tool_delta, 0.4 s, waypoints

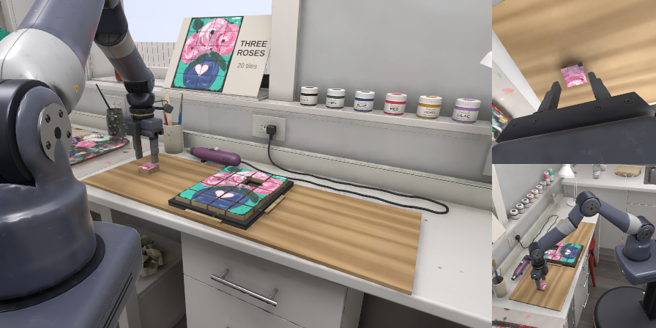R -296 323 911, 0 100 1, 86 1 -51, 56. Base. Camera 381, 0 35 94, 100 -1 0

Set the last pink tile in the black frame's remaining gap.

R502502520
